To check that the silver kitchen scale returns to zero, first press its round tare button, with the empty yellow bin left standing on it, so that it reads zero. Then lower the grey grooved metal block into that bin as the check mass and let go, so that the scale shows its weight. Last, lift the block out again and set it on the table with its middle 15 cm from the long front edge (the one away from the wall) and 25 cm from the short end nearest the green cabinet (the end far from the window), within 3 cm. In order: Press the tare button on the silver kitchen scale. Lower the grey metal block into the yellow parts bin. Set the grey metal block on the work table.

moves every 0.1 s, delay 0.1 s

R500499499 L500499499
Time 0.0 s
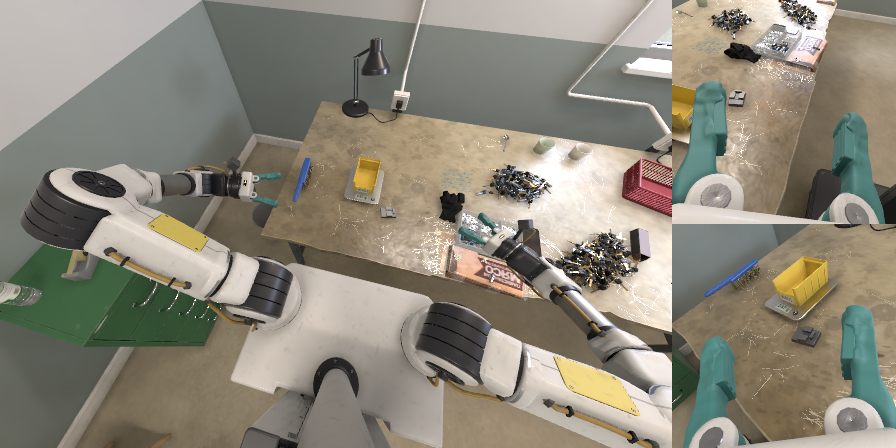C561 R599647332445519582583501555072e610596225 L459629347598518502498520402072e414564290

R500501500 L500501499
R500505500e500506500 L500505500e500506500
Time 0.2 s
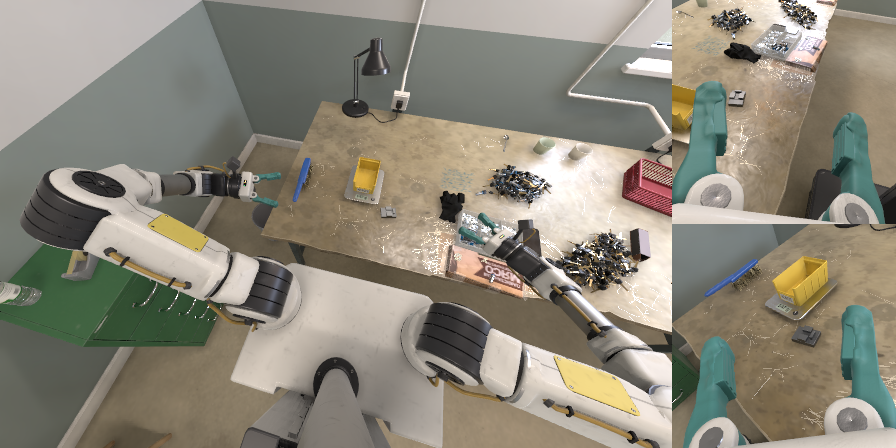C561 R599647332445519582583501555072e610596225 L459629347598518502498520402072e414564290

R499511499e500512500 L499511500e500512500
R499516499e500517499 L499517500e500518500
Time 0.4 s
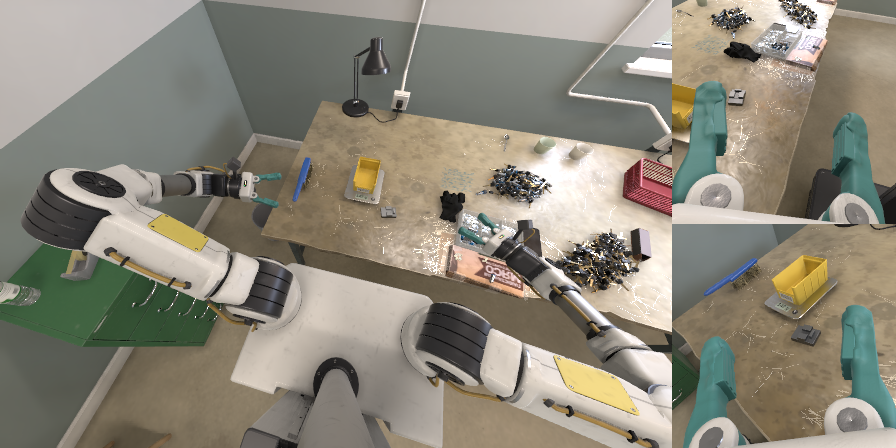C561 R599647332445519582583501555072e610596225 L459629348598518502498520402072e414565290

R500521500e500521500 L500522499e499521501
R500526500e501525501 L500526499e498525502
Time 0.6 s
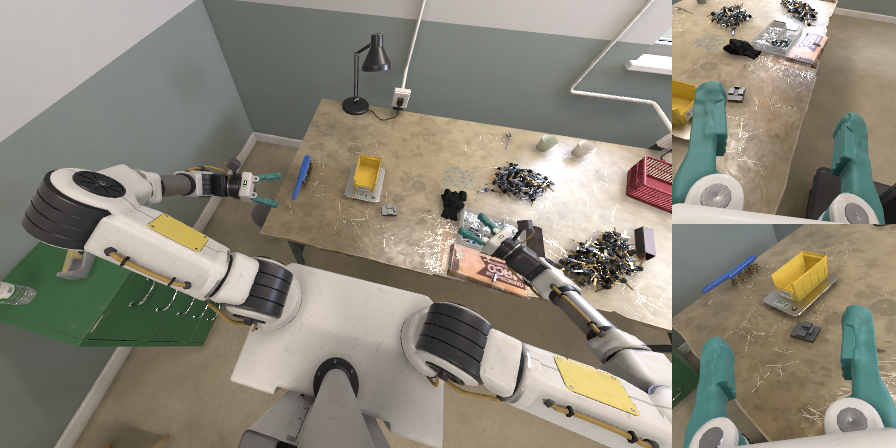C561 R599647332446519582583501555072e611597225 L459630348598518502498520402072e414565291

R500526499e501525501 L500525499e498524501
R500522499e500522500 L500521500e500522500
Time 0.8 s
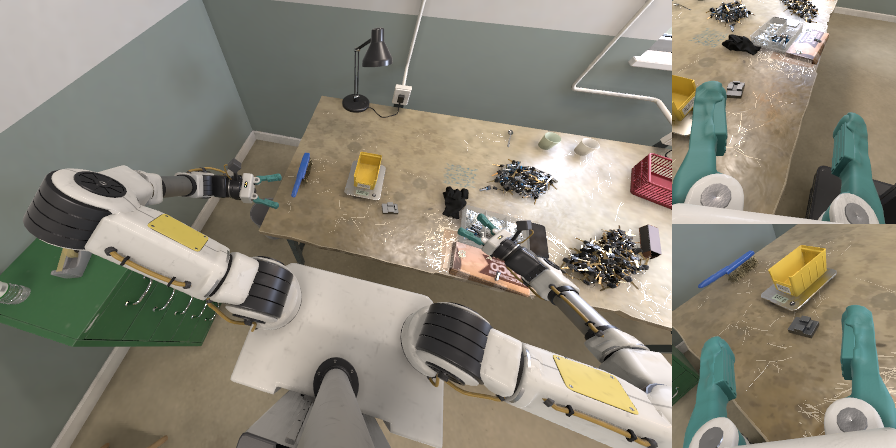C561 R599649332445519582583501555072e611598225 L459631347598518502498520402072e413566291

R500520499e500521500 L500520500e500521500
R499520499e500521500 L499520499e500521500
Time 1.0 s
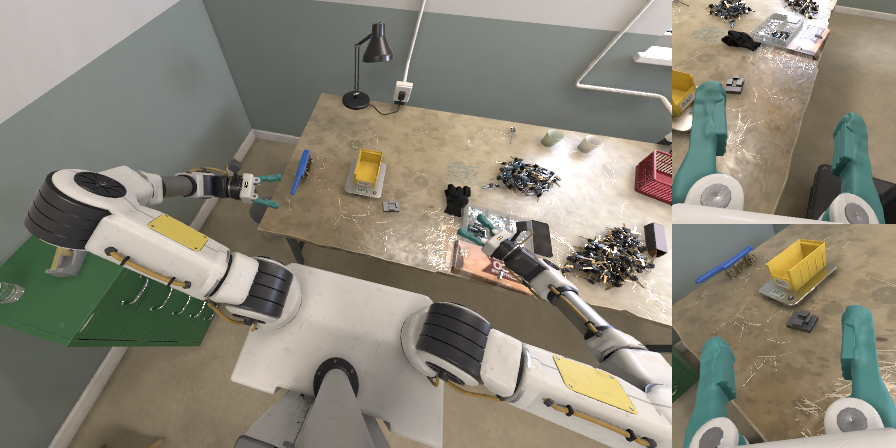C561 R599649332445519582583501555072e611598225 L459631348598518502498520402072e413566291

R499519500e500519500 L499519499e501520500
R500519500e500520500 L500520499e501520500
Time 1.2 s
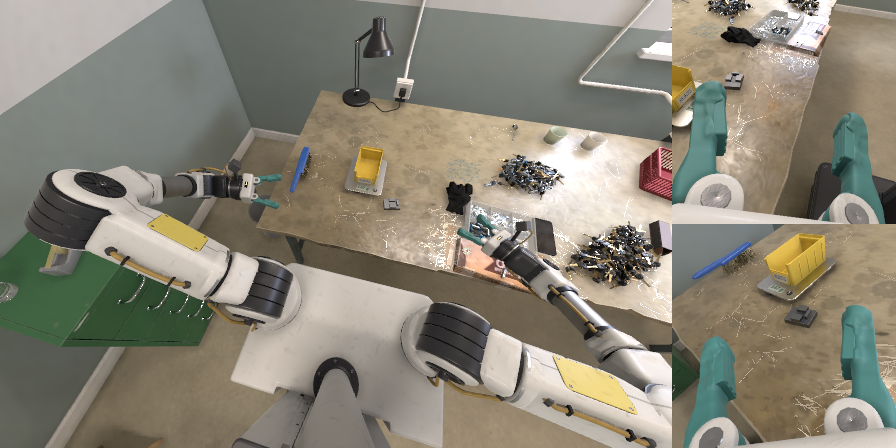C561 R599649332446519582583501555072e611597225 L459631347598518502498520402072e413565291

R500521500e500521500 L500521500e500521500
R500522499e500522500 L500521500e499522500
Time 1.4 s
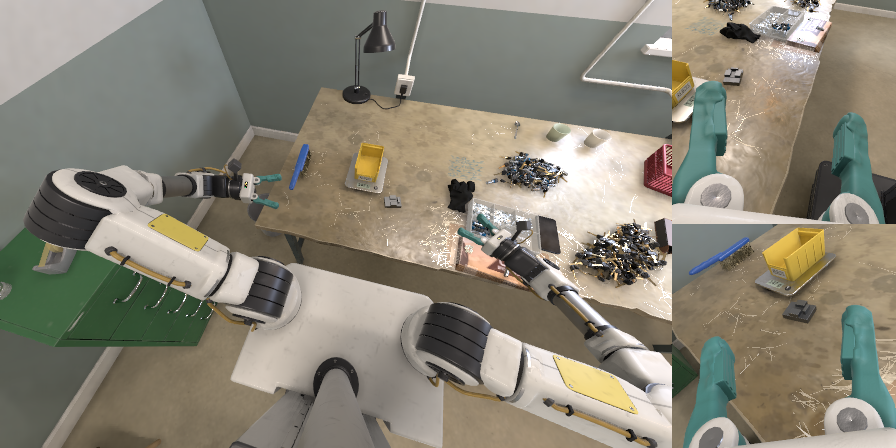C561 R599649332446519582583501555072e611597225 L459631348598518502498520402072e413565291

R500520499e500520500 L500519499e500520499
R500519499e500520500 L500519499e501520500
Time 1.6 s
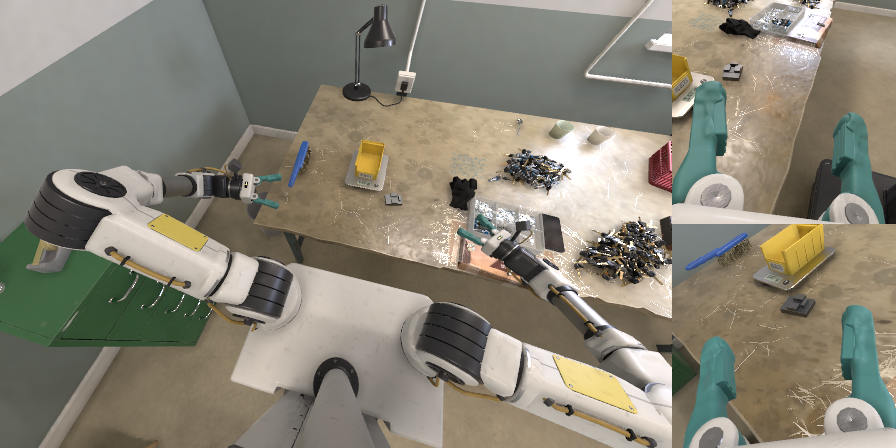C561 R599649332445519582583501555072e611598225 L459631347598518502498520402072e413566291

R500519499e500520500 L499519499e501520500
R499520500e500521500 L499521500e500521500
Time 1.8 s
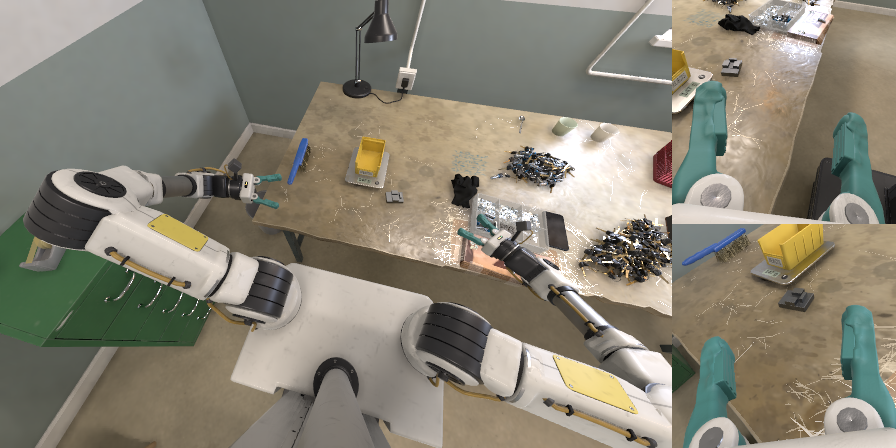C561 R599649332445519582583501555072e611597225 L459630347598518502498520402072e413565291

R499520500e500521500 L500521500e500521500
R500520500e500521500 L500520499e500521500
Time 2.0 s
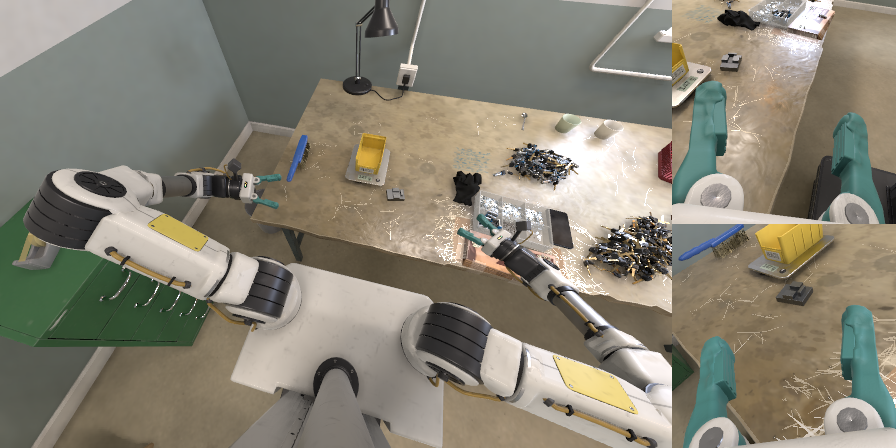C561 R598649332445519582583501555072e611597225 L459631348598518502498520402072e413565291

R500520499e500521500 L500520499e500521500
R500518499e499519499 L500518499e501520499
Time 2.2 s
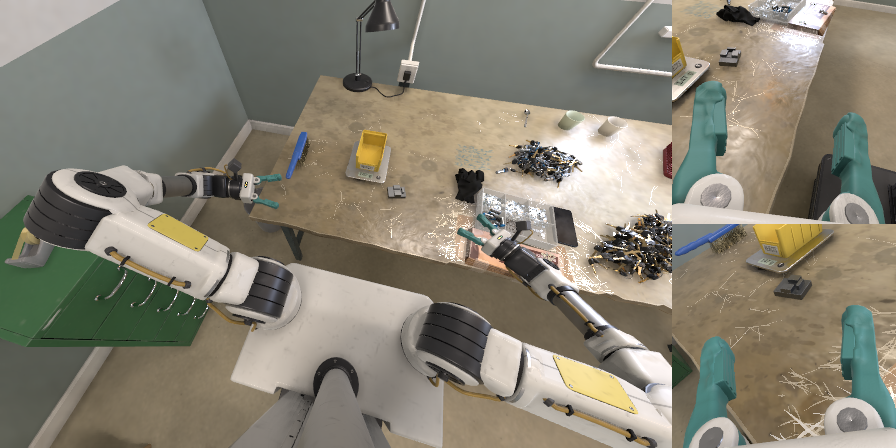C561 R599649332445519582583501555072e611597225 L459631347598518502498520402072e413565291

R500513499e499516499 L500514500e503517498
R500507500e499510499 L500507500e503510498
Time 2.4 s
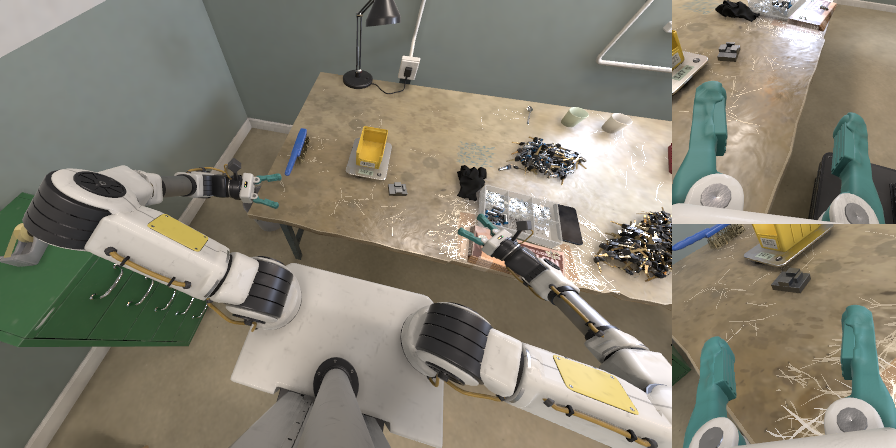C561 R599647332446519582583501555072e610596225 L459629347598518502498520402072e414565291

hold
hold
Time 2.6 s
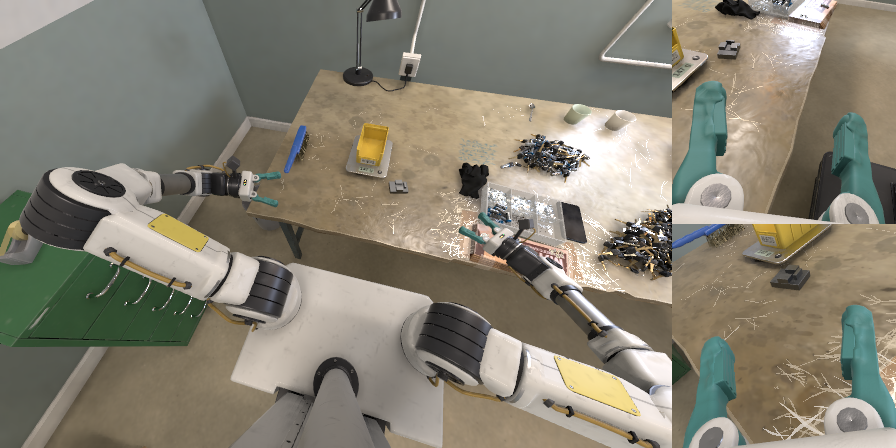C561 R599646332445519582583501555072e610596225 L459628348598518502498520402072e414564290

L499501499
hold
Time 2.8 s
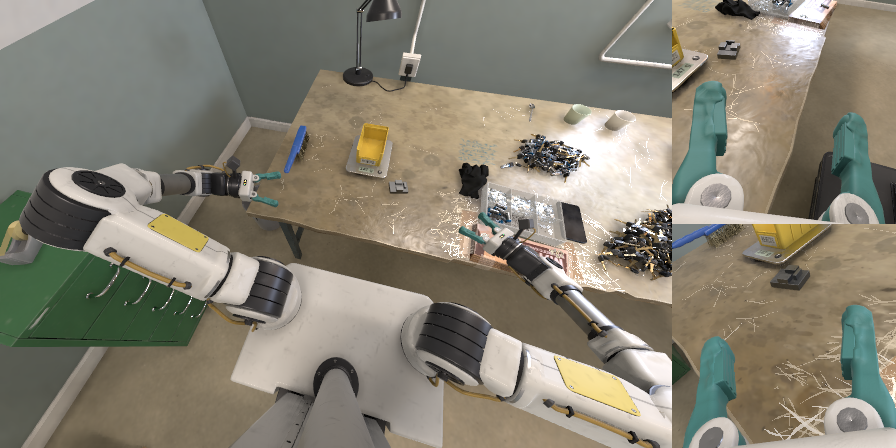C561 R599646332445519582583501555072e610596225 L459628348598518502498520402072e414564290

hold
L506501503
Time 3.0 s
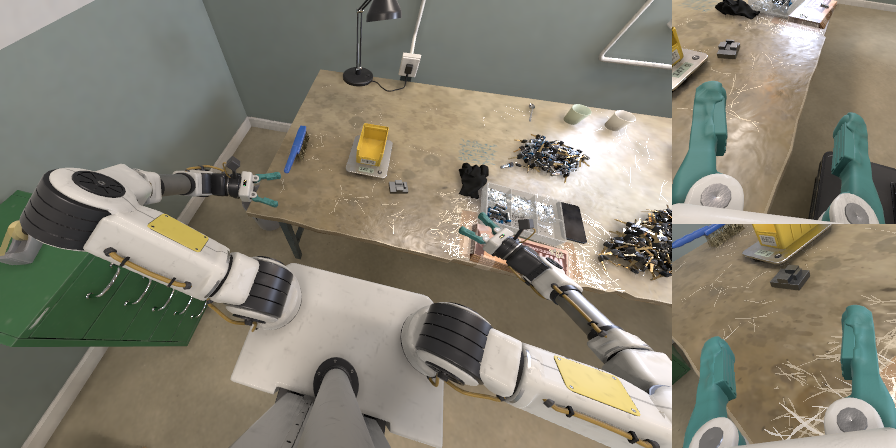C561 R599647332445519582583501555072e610596225 L459629347598518502498520402072e414564290

L513503507
L523507514
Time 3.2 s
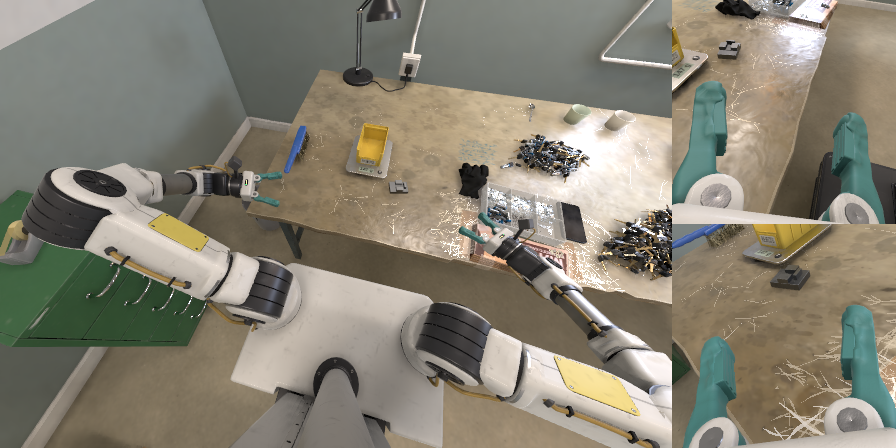C561 R599646332446519582583501555072e610596225 L461629349598518502498520402072e414565292

L531510520500500500491
L538512524
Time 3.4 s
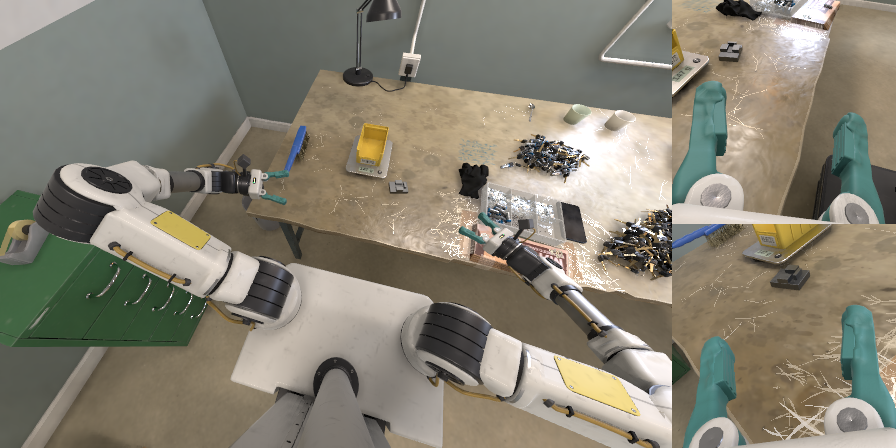C561 R599647332446519582583501555072e610596225 L468631353598517501498520402072e414567296

L542513526500499501479
L544513528499497502500
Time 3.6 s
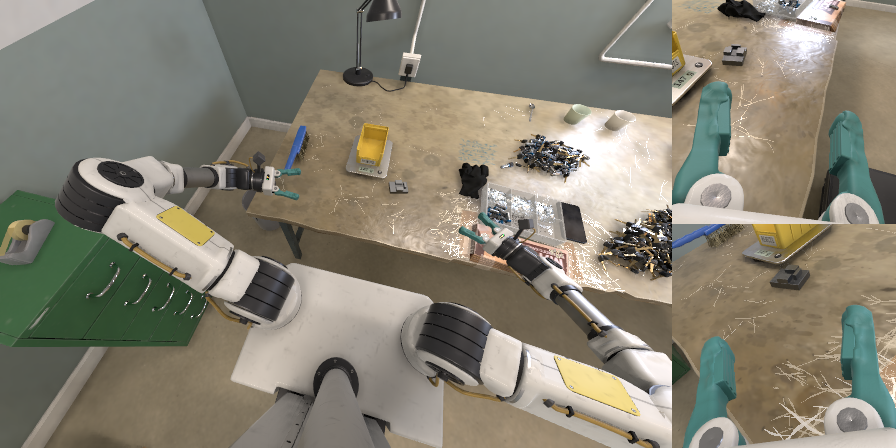C561 R599647332446519582583501555072e610596225 L476634359598518501498520402051e414570302

L544513528498495505490
L540513525496492509500
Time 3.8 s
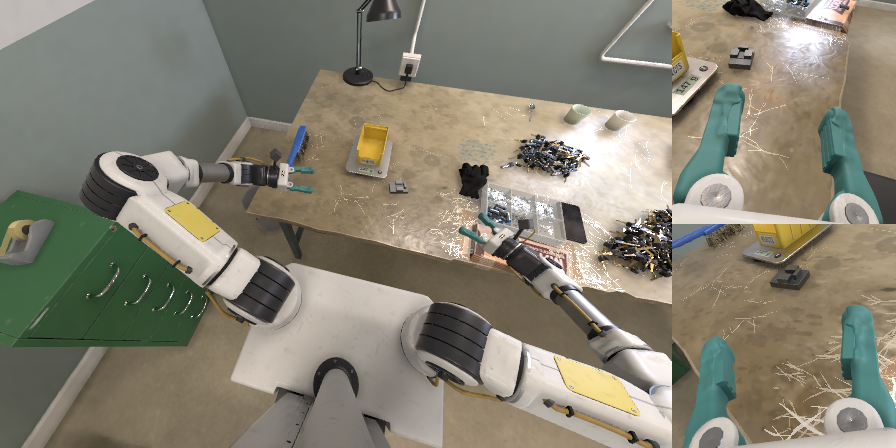C561 R599647332446519582583501555072e610596224 L486637365598520503500518402041e417573308

L535512523494489512491
L531511521493488513500
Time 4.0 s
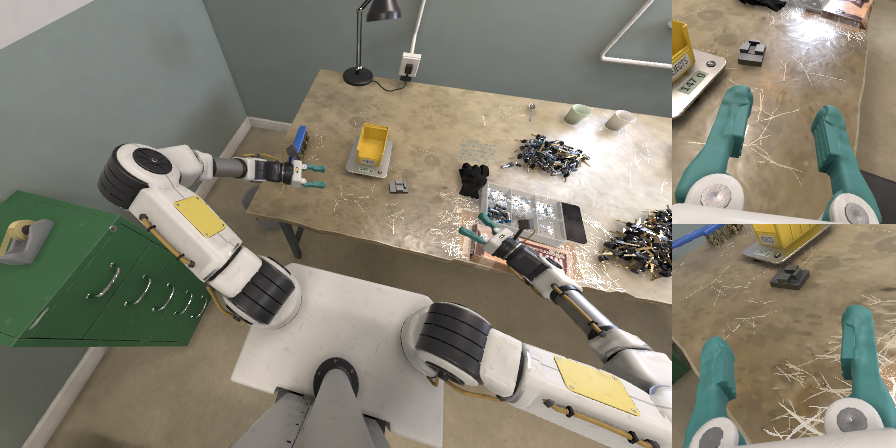C561 R599647332446519582583501555072e610596224 L493640370596528509505514401032e420572312

L531511520493488514491e520492513
L531511521493487514500
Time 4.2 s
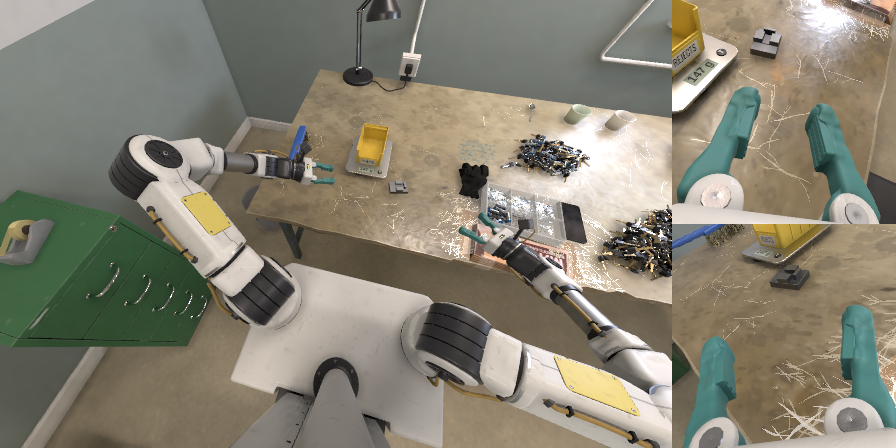C561 R599647332446519582583501555072e610596224 L500643374591538514512509401023e425571315

L530511521493487513491
L530511521493487513500
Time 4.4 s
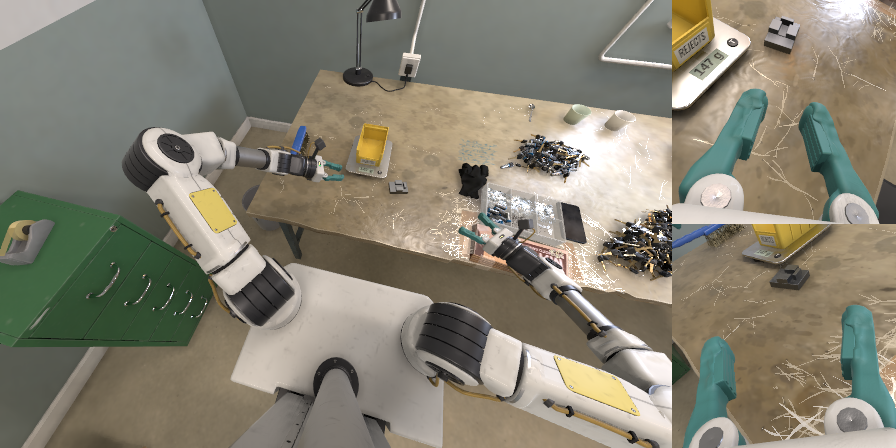C561 R599647332446519582583501555072e610596224 L506646379586547520520505402014e430569318

L530511521493488514494
L530511520493488514500
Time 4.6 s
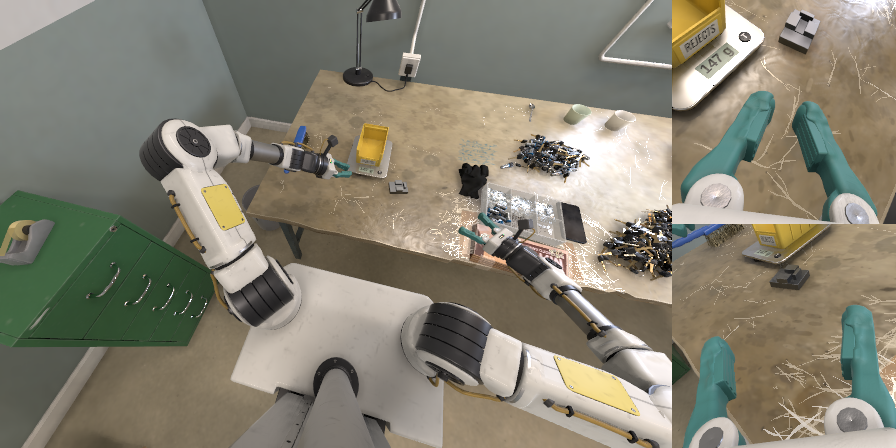C561 R599647332446519582583501555072e610596224 L513648383579556524527502404005e438568322

L530511520493488514495
L529511520493488514500
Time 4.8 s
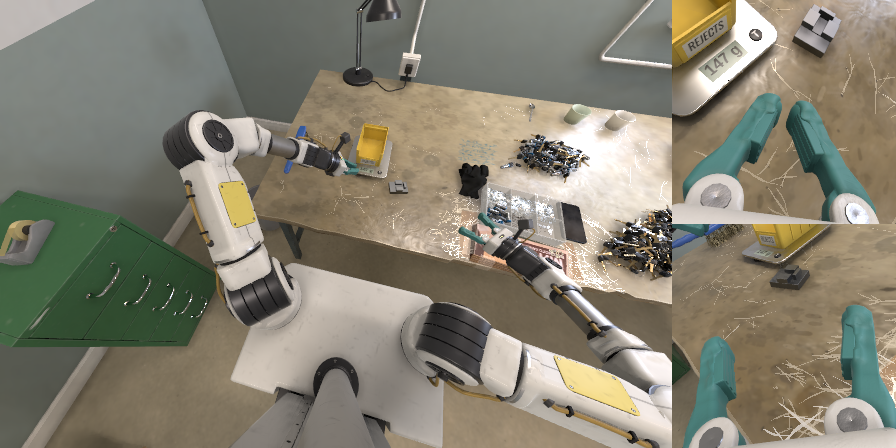C561 R599647332446519582583501555072e610596224 L519651387572565526534500406000e448566325

L529512520493487513500
L529513520493487513500
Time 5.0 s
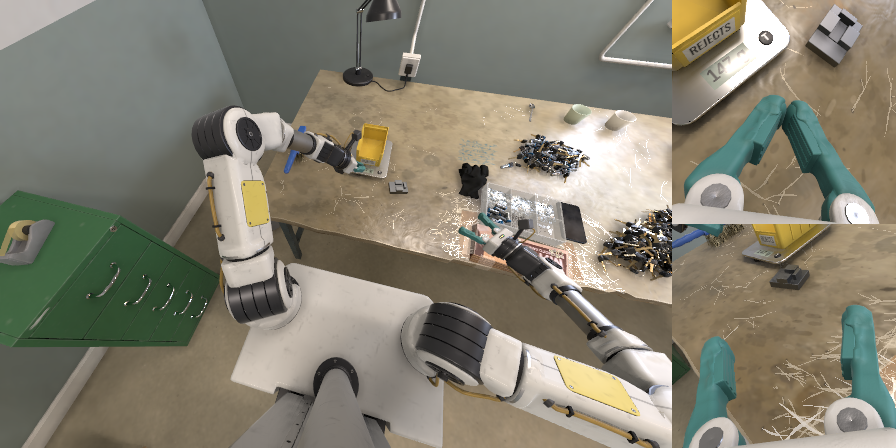C561 R598647332446519582583501555072e610596224 L525654392563572528542498409000e461566326

L528515519493488513500
L526516519494488513500
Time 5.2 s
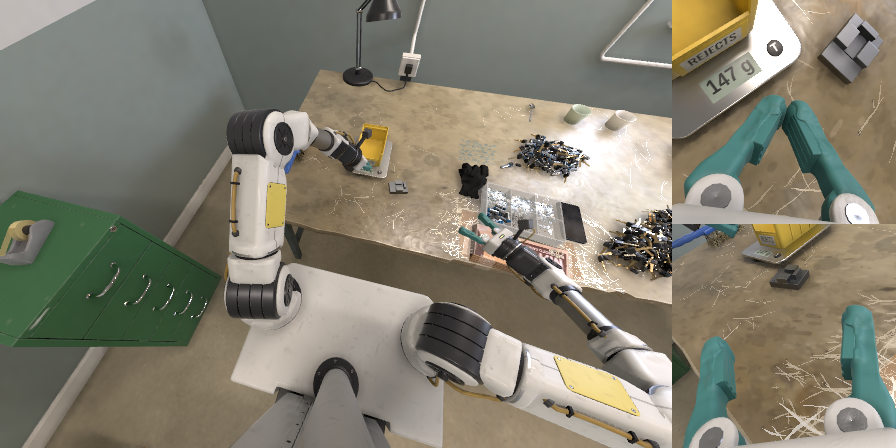C561 R598647332446519582583501555072e610596224 L531658396554579528550497413000e474568327

L523517517494489513500
L519516514495490511500e551527495
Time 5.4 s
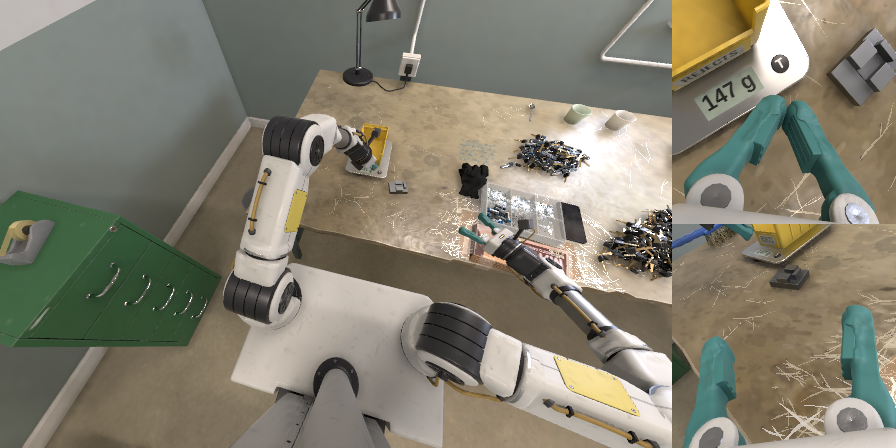C561 R598647332446519582583501555072e610596224 L536662400545585528556497417000e486573326

L514514510496492509500e541527495
L509510506498494507500e528522496
